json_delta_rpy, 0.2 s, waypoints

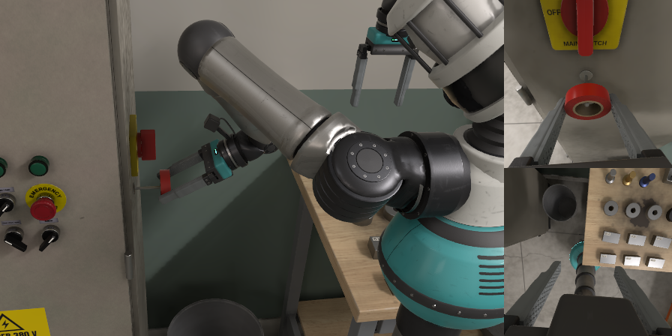R 339 12 1309, 0 0 -100, 0 -100 0, 80. L 342 424 1120, 3 86 -50, 100 1 8, 61. Camera -507 445 1739, 81 -19 -56, -18 -98 7

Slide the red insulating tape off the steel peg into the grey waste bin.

{"right": {"position": {"x": 0.1, "y": -0.1, "z": -0.1}}, "left": {"position": {"x": -0.6, "y": -30.2, "z": 0.0}, "grip": 0.64}}
